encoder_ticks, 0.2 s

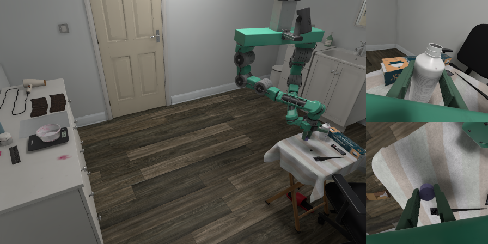R joints -32 9 66 17 143 113 -11, 483 65 728, 0 0 -100, -10 99 0, 30. L joints -28 -52 77 44 63 93 81, 432 272 742, 63 77 -9, 78 -63 0, 51. Torso joints 255. Base. Camera 1577 -1003 1704, -82 16 -55, 19 98 0
1684,2149,2804,2241,3676,3328,1926,30,1727,1460,2929,2552,2767,3109,2975,51,255,0,0,2048

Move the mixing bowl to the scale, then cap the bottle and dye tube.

1651,2192,2802,2228,3649,3373,1668,0,1726,1459,2930,2553,2767,3109,2975,45,255,0,0,2048
